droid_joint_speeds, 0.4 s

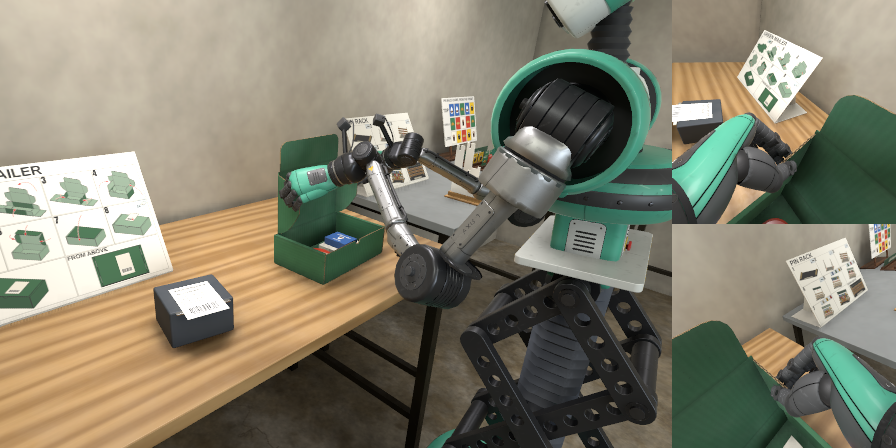R joints 24 13 -33 107 -25 -81 114, 586 -119 978, 70 30 -65, 42 -91 3, 0, tips 18 38 124, 21 52 126, 5 49 124, -11 46 120, -27 88 110. L joints 25 13 -32 106 -24 -80 113, 592 124 977, 69 -30 -66, -42 -91 -3, 0, tips 18 -39 123, 21 -53 126, 5 -50 124, -12 -47 119, -27 -49 109. Torso joints 308. Base. Camera -82 905 1308, 53 -77 -36, -81 -59 6

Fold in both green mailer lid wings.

[-0.46, 0.13, -0.14, 0.07, -0.85, 0.53, 0.72, 1.00, 0.003, 0.001, 0.001, 0.000, 0.005, 0.003, -0.001, -0.001, -0.004, 0.000, -0.003, 0.000, 0.000, 0.000, 0.000, -0.43, 0.17, -0.19, 0.09, -0.82, 0.47, 0.73, 1.00, -0.004, 0.004, 0.002, -0.001, -0.003, 0.002, 0.000, 0.000, 0.000, 0.000, 0.000, 0.000, 0.000, 0.000, 0.000, -0.001, 0.000, 0.000, 0.000]
